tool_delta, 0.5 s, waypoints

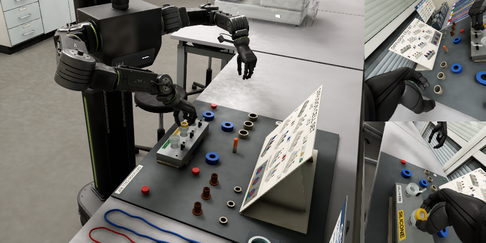R 25 706 1093, 0 100 0, 94 0 35, 23, tips 13 22 104, 20 58 105, 5 57 105, -9 35 47, -18 35 43. L 264 622 1335, 0 100 0, -42 0 91, 28, tips 12 -19 104, 20 -59 105, 5 -60 105, -9 -34 55, -18 -32 50. Base. Camera 1602, 1 54 84, 100 -3 0

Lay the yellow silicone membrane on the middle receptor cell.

R500500500500500500504t500499500i500502500m500502500r500500500l500500500 L500500500500500500527t500513500i500486500m500487500r500500500l500500500 B500500500
